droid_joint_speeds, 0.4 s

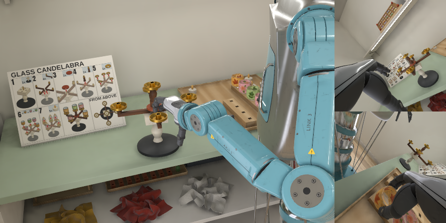R joints -42 -1 58 116 74 -85 -88, 78 -411 67, 0 0 -100, 82 58 0, 51, tips 15 13 124, 24 79 125, 7 79 125. L joints 4 46 -24 134 45 -35 -2, 389 107 254, 38 -42 -83, -55 61 -56, 96, tips 15 12 123, 21 -106 124, 4 -106 125. Torso joints 418. Base. Camera 195 1049 763, 18 -88 -44, -98 -17 -8

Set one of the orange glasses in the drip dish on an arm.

[-0.04, 0.02, 0.05, 0.12, 0.06, -0.05, 0.11, 0.63, 0.000, 0.000, 0.000, 0.000, 0.000, 0.000, 0.000, 0.000, 0.000, 0.00, 0.00, 0.00, 0.00, 0.00, 0.00, 0.00, 0.00, 0.000, 0.000, 0.000, 0.000, 0.000, 0.000, 0.000, 0.000, 0.000, 0.000, 0.000, 0.000, 0.000]
